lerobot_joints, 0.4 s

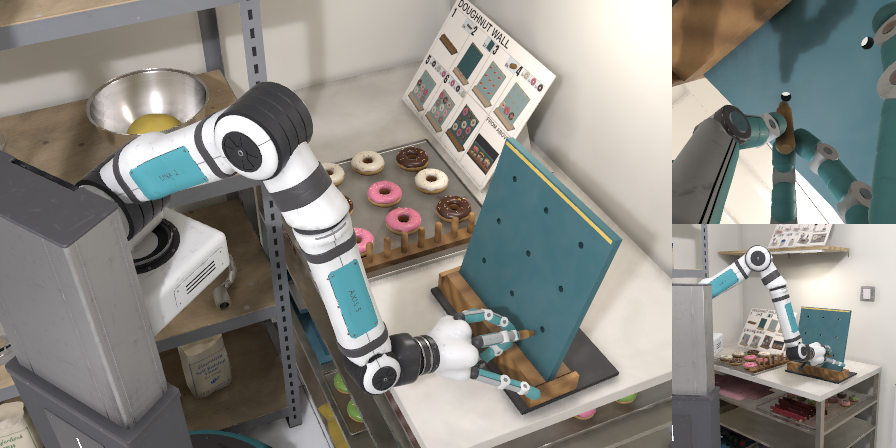R joints 86 47 116 -57 -67 14, 294 -573 134, 81 -53 -24, 20 -13 97, 7, tips 0 -11 146, 90 -29 145, 7 10 147, -7 9 147, -95 -31 143. Torso joints 734. Base. Camera -563 -835 1146, 62 43 -66, 54 -84 -3
{"j1.pos": 86.1, "j2.pos": 47.4, "j3.pos": 116.0, "j4.pos": -57.4, "j5.pos": -66.7, "j6.pos": 14.5, "grip.pos": 5, "thumb_x.pos": 0.0, "thumb_y.pos": -11.2, "thumb_z.pos": 146.1, "index_x.pos": 90.0, "index_y.pos": -29.0, "index_z.pos": 145.0, "middle_x.pos": 7.0, "middle_y.pos": 10.1, "middle_z.pos": 146.5, "ring_x.pos": -6.7, "ring_y.pos": 9.2, "ring_z.pos": 146.6, "little_x.pos": -94.7, "little_y.pos": -30.7, "little_z.pos": 143.3, "t1.pos": 733.9, "forward.pos": 0.0, "left.pos": 0.0, "turn_left.pos": 0.0}

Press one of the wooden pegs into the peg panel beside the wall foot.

{"j1.pos": 85.7, "j2.pos": 47.9, "j3.pos": 115.3, "j4.pos": -57.1, "j5.pos": -66.6, "j6.pos": 14.5, "grip.pos": 14, "thumb_x.pos": 0.0, "thumb_y.pos": 20.5, "thumb_z.pos": 120.4, "index_x.pos": 89.7, "index_y.pos": -28.8, "index_z.pos": 145.2, "middle_x.pos": -10.7, "middle_y.pos": -14.1, "middle_z.pos": 124.5, "ring_x.pos": 10.4, "ring_y.pos": -15.6, "ring_z.pos": 124.7, "little_x.pos": -99.8, "little_y.pos": -32.5, "little_z.pos": 139.4, "t1.pos": 733.9, "forward.pos": -0.1, "left.pos": -0.2, "turn_left.pos": 0.0}
